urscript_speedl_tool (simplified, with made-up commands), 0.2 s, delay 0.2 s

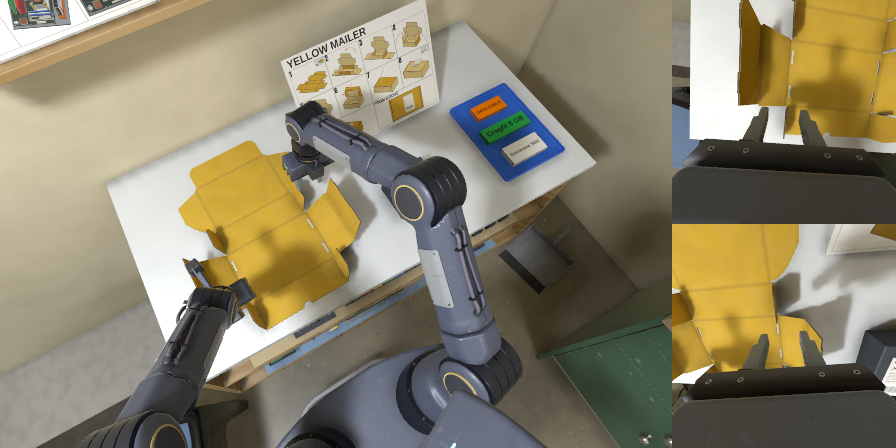R -99 937 521, -8 100 -4, 85 9 52, 44. L -259 946 235, -10 94 31, 85 -8 52, 44. Base. Camera 1078, -3 92 40, 100 3 0

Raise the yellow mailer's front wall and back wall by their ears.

right: speedl(in_tool([0.058, -0.014, 0.052, 0.04, 0.04, -0.01]), a=5)
right: rq_move(153)
left: speedl(in_tool([-0.094, 0.011, 0.022, -0.01, 0.23, 0.04]), a=5)
left: rq_move(153)
set_base([0.000, 0.000, 0.00])
